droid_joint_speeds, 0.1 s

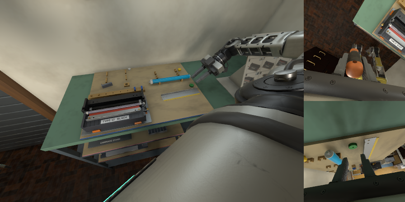R joints 52 99 -80 76 -31 77 -112, 308 -513 61, 24 66 -71, -94 34 0, 32. L joints 120 54 -86 116 -60 107 -118, 335 208 288, 0 0 -100, -8 -100 0, 33. Torso joints 392. Base. Head -38 51. Camera 100 -46 419, 50 -38 -78, -61 -79 0

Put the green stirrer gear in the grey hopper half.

[0.00, 0.00, 0.01, -0.02, 0.00, 0.02, 0.00, 0.70, 0.06, 0.22, -0.06, -0.06, -0.07, 0.16, -0.04, 1.00, -0.006, 0.000, 0.000, 0.00, 0.00, 0.00]
